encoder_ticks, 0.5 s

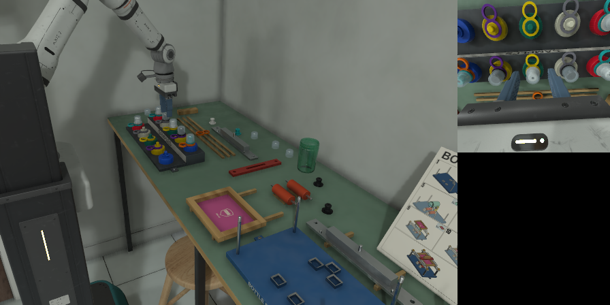R joints 66 35 103 -1 42 -158, 273 -495 134, -1 -1 -100, 100 3 -1, 48. Torso joints 527. Base. Camera -986 -26 631, 76 -46 -45, -50 -86 3
2804,2445,3215,2040,2529,256,48,527,0,0,2048

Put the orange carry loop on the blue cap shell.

2852,2647,2886,2042,2657,201,48,527,0,0,2048
